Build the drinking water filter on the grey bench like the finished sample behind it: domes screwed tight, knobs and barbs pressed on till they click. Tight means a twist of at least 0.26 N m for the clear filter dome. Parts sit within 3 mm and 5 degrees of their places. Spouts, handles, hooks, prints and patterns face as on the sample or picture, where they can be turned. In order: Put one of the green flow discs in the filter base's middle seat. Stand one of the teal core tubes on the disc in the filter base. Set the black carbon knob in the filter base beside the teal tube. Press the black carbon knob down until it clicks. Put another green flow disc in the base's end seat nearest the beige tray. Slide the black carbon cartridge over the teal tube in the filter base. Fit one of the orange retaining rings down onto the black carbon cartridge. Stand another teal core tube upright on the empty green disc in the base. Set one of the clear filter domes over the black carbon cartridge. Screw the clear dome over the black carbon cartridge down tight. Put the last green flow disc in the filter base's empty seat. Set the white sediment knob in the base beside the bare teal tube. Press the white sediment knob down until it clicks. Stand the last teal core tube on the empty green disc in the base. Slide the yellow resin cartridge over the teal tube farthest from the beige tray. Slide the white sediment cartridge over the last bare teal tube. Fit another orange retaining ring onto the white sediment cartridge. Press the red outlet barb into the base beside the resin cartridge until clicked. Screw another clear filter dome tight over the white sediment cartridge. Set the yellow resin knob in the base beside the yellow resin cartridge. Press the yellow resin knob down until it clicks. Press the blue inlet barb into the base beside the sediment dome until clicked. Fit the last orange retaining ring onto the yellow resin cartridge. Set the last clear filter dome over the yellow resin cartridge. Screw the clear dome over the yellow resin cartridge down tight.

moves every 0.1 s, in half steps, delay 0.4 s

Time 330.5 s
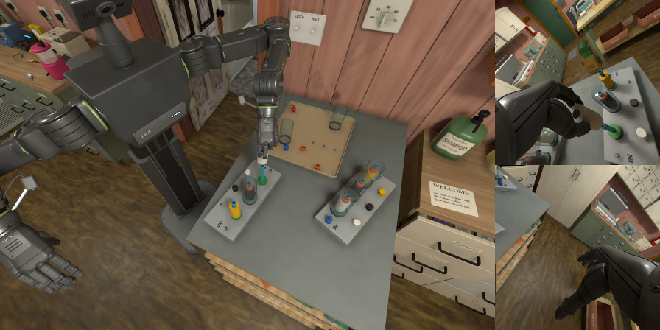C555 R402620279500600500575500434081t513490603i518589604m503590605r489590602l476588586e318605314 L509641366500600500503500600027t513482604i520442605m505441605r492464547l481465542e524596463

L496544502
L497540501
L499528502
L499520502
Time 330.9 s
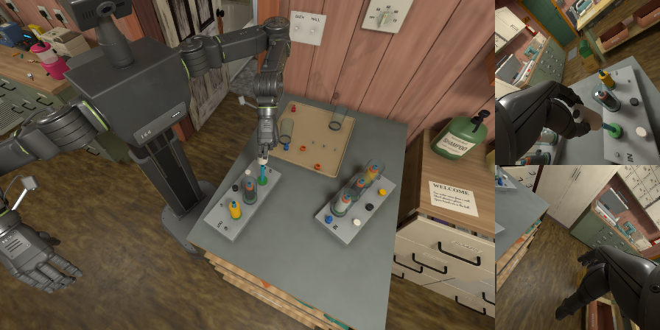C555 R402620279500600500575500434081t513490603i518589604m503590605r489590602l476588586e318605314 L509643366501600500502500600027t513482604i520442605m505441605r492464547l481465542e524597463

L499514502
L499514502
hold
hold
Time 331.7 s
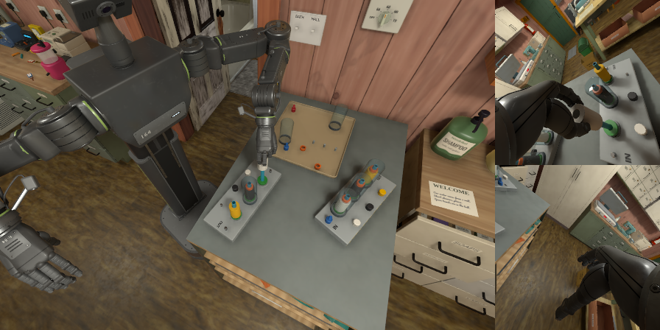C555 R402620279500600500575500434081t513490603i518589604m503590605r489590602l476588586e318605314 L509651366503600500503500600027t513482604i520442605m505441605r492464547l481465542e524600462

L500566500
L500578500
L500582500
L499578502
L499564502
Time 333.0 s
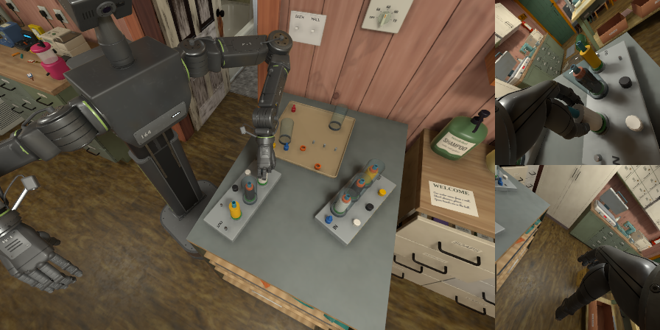C555 R402620279500600500575500434081t513490603i518589604m503590605r489590602l476588586e318605314 L509672366503600500503500600027t512482604i520443605m505441605r492464547l482465542e525607459

Lt500501500i500499500m500499500
L499496502t500501500i500498500m500498500
L501478503500498500500t500501500i500497500m500497500
L509460505500492500500t500502500i500497500m500497500
L534454514500478500500t500507500i500491500m500492500r500502502l500501503
L561462523500464500500t500506500r500501502
L583480532499454502500t501504500r500502505l501502505
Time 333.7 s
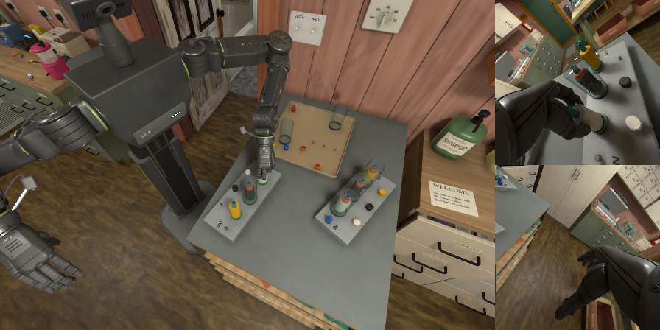C555 R402620279500600500575500434081t513490603i518589604m503590605r489590602l476588586e318605314 L509672365503600500503500600031t512484604i520441605m505440605r492464547l482465542e525607459

L595496537499450502500r500500504l500501502
L599508537499448502500r500501503
L601512538500448500500r500500502l500500501
L601514538500448500500
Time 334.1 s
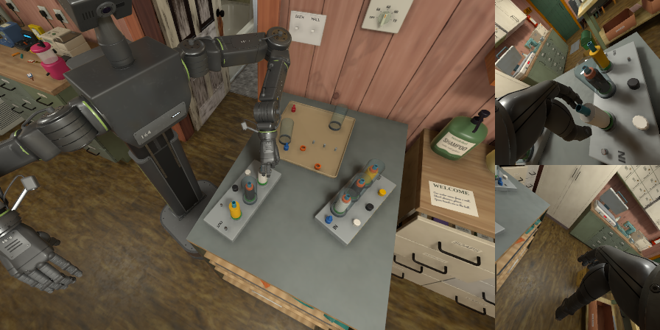C555 R402620279500600500575500434081t513490603i518589604m503590605r489590602l476588586e318605314 L513666367503600500493500600044t512489605i520433605m505433606r492465549l481466544e524605462

L599514537500448500500r500500502
L599516537500448500500l500500501
L598520539500448500500r500500502l501500502
L596524538500448500500e503500495
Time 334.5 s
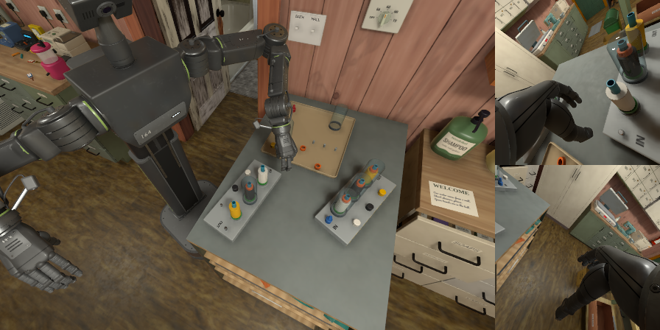C555 R402620280500600500575500434081t513490603i518589604m503590605r489590602l476588586e318605314 L529667373501600500466500594047t513491604i520432605m505431606r492466553l481467547e522605467

L595530537498450499500
L591540535498450499500
L586550532498450499500
L572564528500450500500
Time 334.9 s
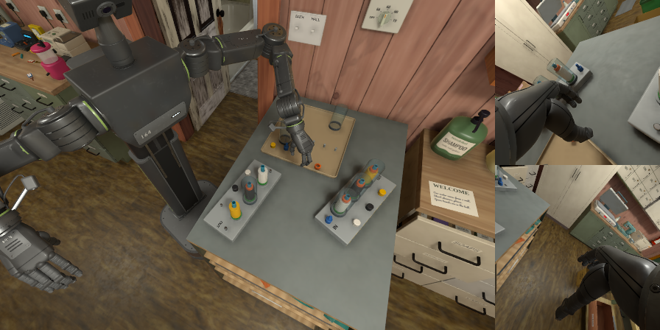C555 R402620279500600500575500434081t513490603i518589604m503590605r489590602l476588586e318605314 L545669378500600501440500580047t513491604i520432605m505431606r492466555l482467549e521605469

L557572521500452500500
L537572513501460498500
L519564507499472497500
L507542504499484497500
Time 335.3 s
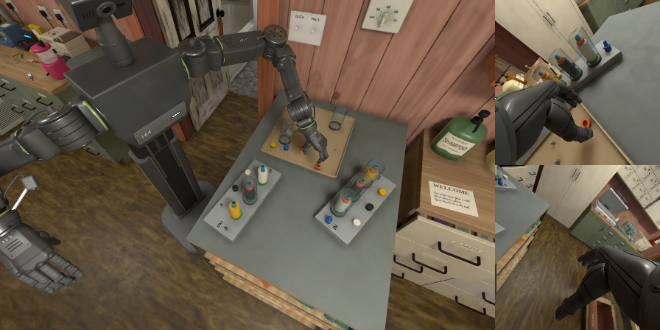C555 R402620280500600500575500434081t513490603i518589604m503590605r489590602l476588586e318605314 L560675384500600500420500560047t513491604i520432605m505431606r492466556l482467550e522606467

L501522503
hold
hold
L497498501500500500500
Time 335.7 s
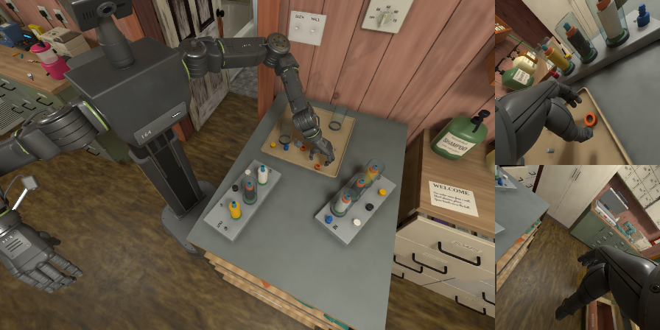C555 R402620279500600500575500434081t513490603i518589604m503590605r489590602l476588586e318605314 L568687387500600500408499540047t513491604i520432605m505431606r492466556l482467550e523611461

hold
hold
hold
hold
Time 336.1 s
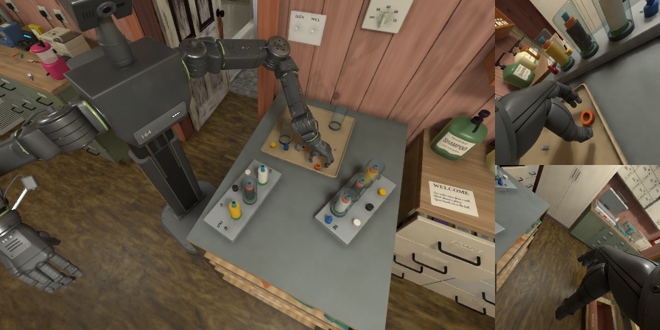C555 R402620280500600500575500434081t513490603i518589604m503590605r489590602l476588586e318605314 L568689387500600500407500537047t513491604i520432605m505431606r492466556l482467550e524613460

L500510500t500497500i500503500m500503500
L500522500t500495500i500505500m500505500
L499528502t500495500i500505500m500505500
L499526502t500495500i500505500m500506500
Lt500496500i500505500m500506500
Lt500496500i500505500m500506500
L499502502t500496500i500505500m500506500
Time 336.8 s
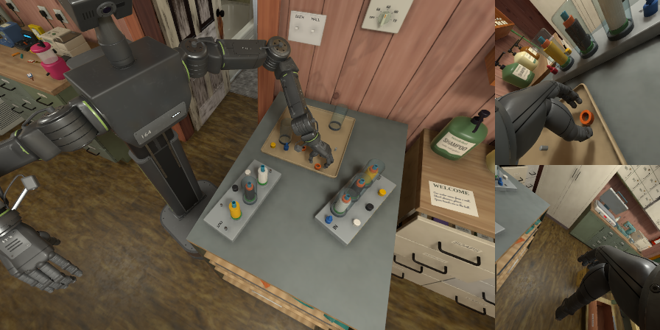C555 R402620280500600500575500434081t513490603i518589604m503590605r489590602l476588586e318605314 L568691387500600500407500537042t513488605i520434605m505433606r492466556l482467550e524613460

Lt500496500i500505500m500506500
Lt500496500i500506500m500506500
Lt500495500i500506500m500506500
Lt499500500i500506500m500501500
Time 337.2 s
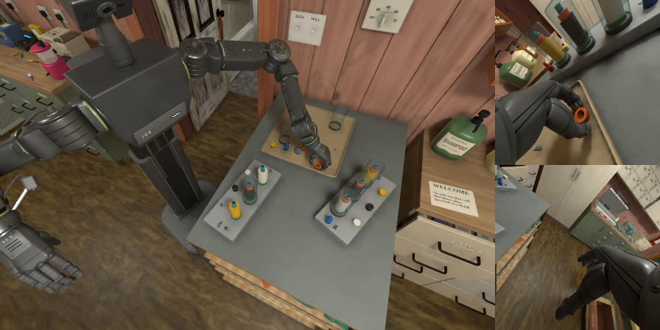C555 R402620279500600500575500434081t513490603i518589604m503590605r489590602l476588586e318605314 L569694387500600500407500537030t513483605i520440605m505441606r492466556l482467550e524615459

Lt500498500i499501500m500502499
Lt500492498i499503499m500505498r500500499
Lt501486496i499504498m500507497r500500497l500500498
L497486501500504500500t501487497
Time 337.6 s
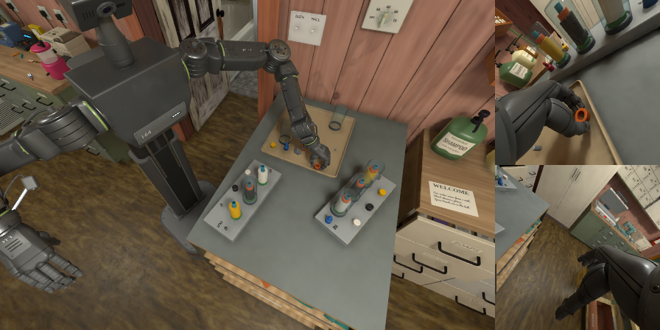C555 R402620279500600500575500434081t513490603i518589604m503590605r489590602l476588586e318605314 L569694387500600500407500537021t513480605i520447606m505447606r492466556l482467550e524615459

L491466499500510500500i499506498
L475444494500522500500m499507497r500500498l500500498
L455430486500534500500t501488497r500500498e494466529
L434428478500544500500t501487497r500500498l501500498e492464533
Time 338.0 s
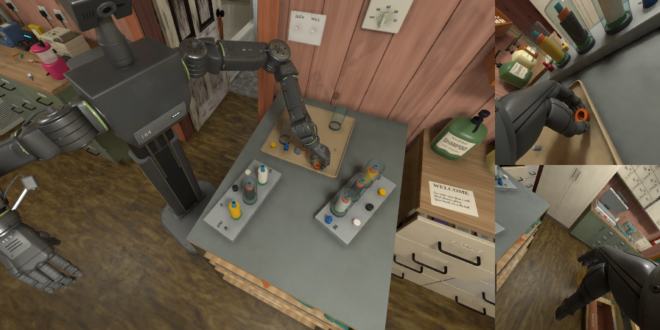C555 R402620279500600500575500434081t513490603i518589604m503590605r489590602l476588586e318605314 L569694387500600500407500537019t513479605i520448606m505447606r492466555l482467549e524615459

L422430474500548500500t501485496m500508497r500500498l500499498e491468530
L415436471500550500500t501484496i499507498r500500498e492474525
L410440471499550502500t501483496m500509497r500500498l500500498
L408442470499550502500r499500498l500500498
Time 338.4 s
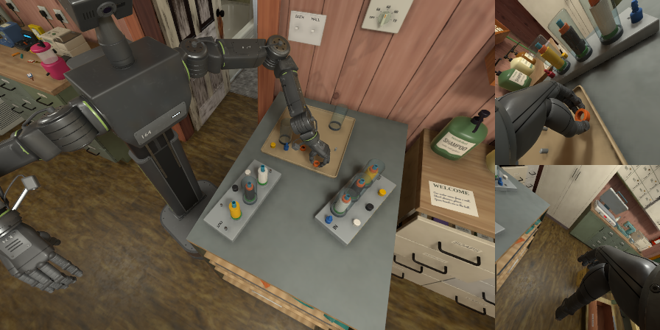C555 R402620279500600500575500434081t513490603i518589604m503590605r489590602l476588586e318605314 L566687386500600500411500546018t513479604i520448605m505448605r492466552l482467547e523612462

L408442470499550502500
L408440470500552500500r500499499l500499499
L408440470500552500500
L410440471502552501500
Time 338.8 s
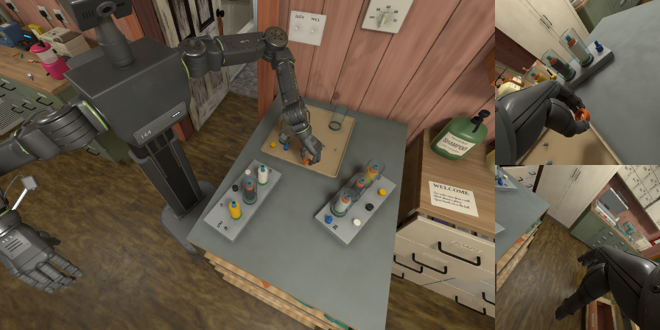C555 R402620280500600500575500434081t513490603i518589604m503590605r489590602l476588586e318605314 L553677381501600500426500568018t513478605i520448605m505448606r492466549l482466544e522607467

L410442471501550503500r500499499
L408442470501550503500
L408442470499552502500
L407446471499552502500
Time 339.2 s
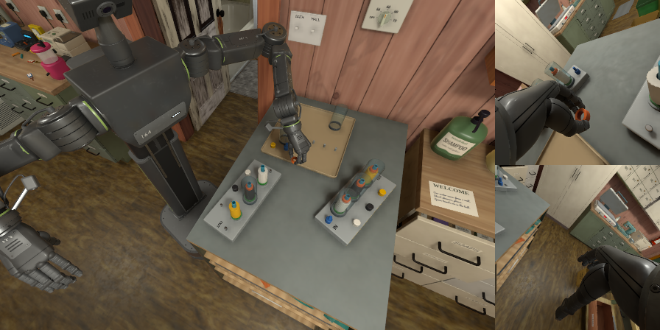C555 R402620280500600500575500434081t513490603i518589604m503590605r489590602l476588586e318605314 L538667376501600500448501585018t513478605i520448605m505447606r492465548l482465543e521604469

L407454471499550502500e515482467
L420474474500542500500
L443502482500532500500
L466520491500520500500
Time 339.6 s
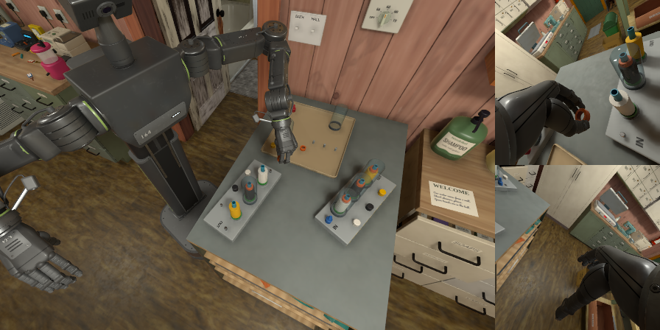C555 R402620279500600500575500434081t513490603i518589604m503590605r489590602l476588586e318605314 L524658371500600500474500596018t513478605i520448605m505447606r492464547l482465543e522602468

hold
L493510500499504502500
hold
hold
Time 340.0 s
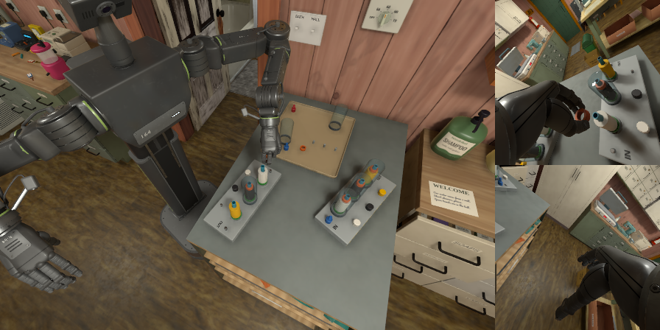C555 R402620279500600500575500434081t513490603i518589604m503590605r489590602l476588586e318605314 L511653367501600500498500600018t513478605i520448605m505447606r492464547l482465543e524600463

hold
L501508498
L501518498
L503522499
